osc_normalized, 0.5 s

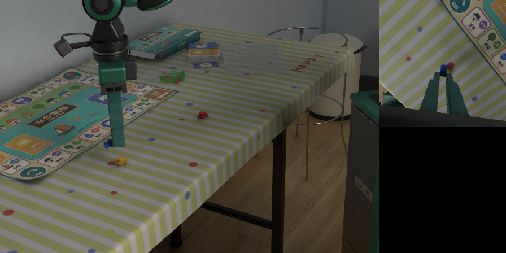R 222 742 64, 0 1 -100, 100 -6 0, 14. Camera -877 813 611, 88 -17 -44, -21 -98 -4

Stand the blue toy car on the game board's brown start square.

[0.663, -0.287, 0.033, -0.007, -0.002, -0.001, 0.98]
